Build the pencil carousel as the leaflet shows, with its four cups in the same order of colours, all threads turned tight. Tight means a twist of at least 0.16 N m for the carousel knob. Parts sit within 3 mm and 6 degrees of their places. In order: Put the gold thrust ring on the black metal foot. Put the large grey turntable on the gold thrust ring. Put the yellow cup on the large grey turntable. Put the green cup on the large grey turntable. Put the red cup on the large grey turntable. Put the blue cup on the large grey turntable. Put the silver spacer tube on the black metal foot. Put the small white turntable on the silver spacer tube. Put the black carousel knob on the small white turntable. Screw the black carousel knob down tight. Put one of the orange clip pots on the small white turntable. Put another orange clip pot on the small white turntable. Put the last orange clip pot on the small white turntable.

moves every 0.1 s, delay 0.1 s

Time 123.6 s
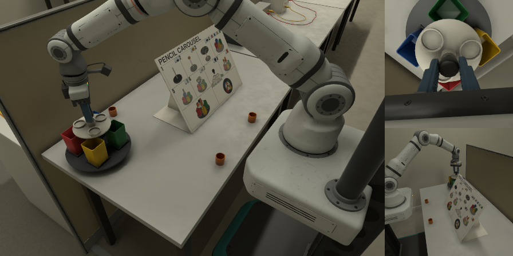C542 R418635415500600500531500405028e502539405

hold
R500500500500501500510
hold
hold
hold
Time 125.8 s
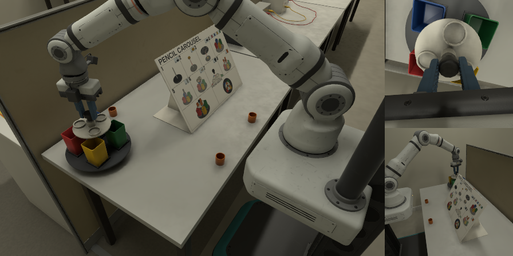C542 R418635415500600500598500478029e503539405

R500500500500500500494
R500500500500511500500
R500500500500532500500
R500500500500550500500
R500500500500557500500
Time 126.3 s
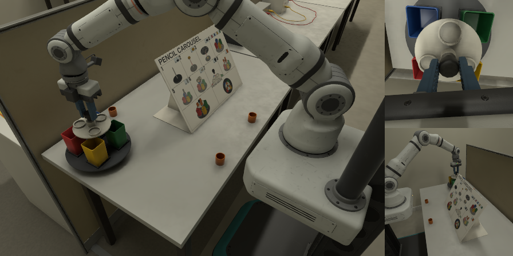C542 R418635415500600500588500453029e503539405

R500500500500546500500
R500500500500525500500
hold
hold
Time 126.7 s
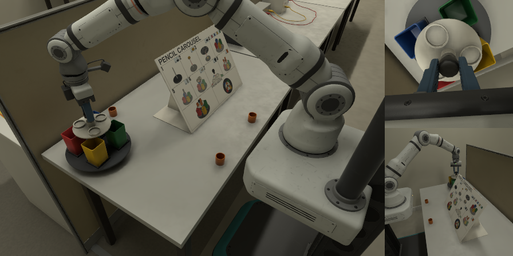C542 R418635415500600499555499416029e503539405

R500500500501501500514
hold
hold
hold
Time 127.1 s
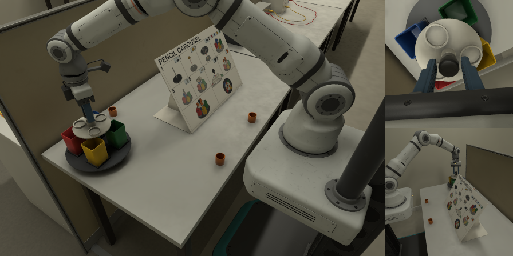C542 R418635415500600500555500416041e502539405

hold
hold
R501490501500498500516
R501480501499496501500
R502477503499490501500
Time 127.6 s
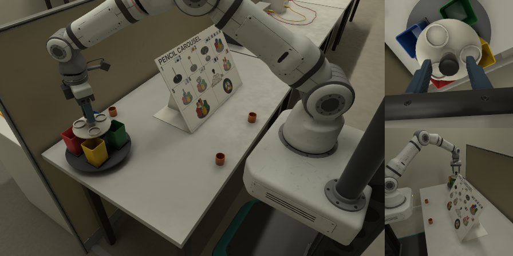C542 R418632415500600500556500417058e504538405

R503481504499485501500
R504486505499481501500
R504487505498480502500
R505489505498480501500
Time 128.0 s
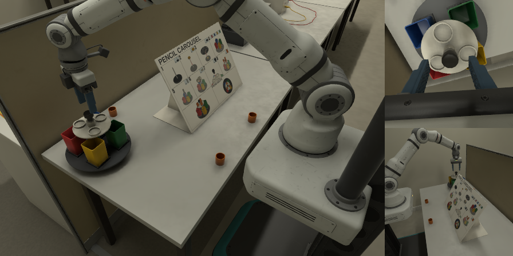C542 R419625417498600498575500433058e507534406

R503490505499481501500
R503492505499481501500
R503493506498480501500
R503495507498480501500
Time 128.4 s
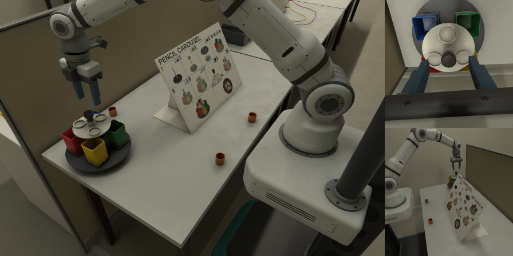C542 R421622419497600496588500453058e509532407

R503495507498481501500
R503496506498481500500
R503496506498480500500
R502498507498480500500
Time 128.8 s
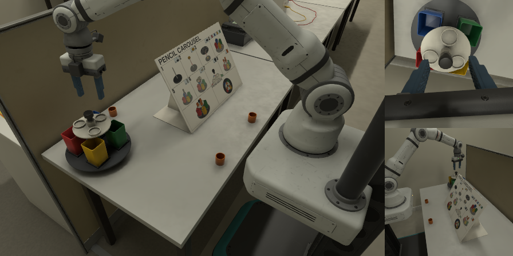C542 R422620422498600492598500483058e509532409

R503499507498481500500
R503499508498481500500
R502500508498480500500
R502500508498480500500
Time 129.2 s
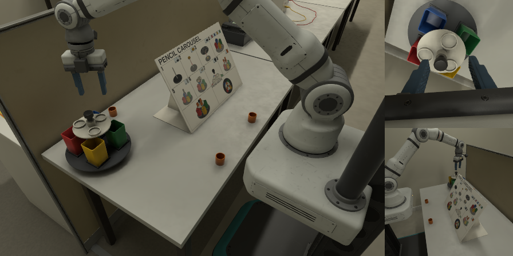C542 R423619425500599490600500507058e509532411

R502501507498481500500
R503500507498481500500
R502501508498480499500
R502501508498480499500
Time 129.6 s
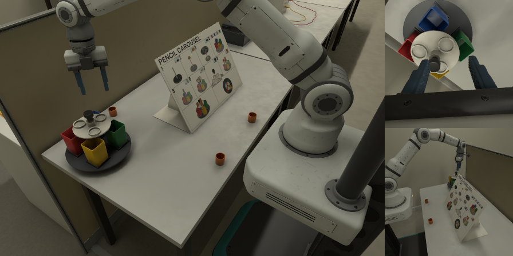C542 R424619428504599487594501534058e508534413

R502502507498481499500
R502502507498481499500
R502502507499480499500
R502503508499480499500
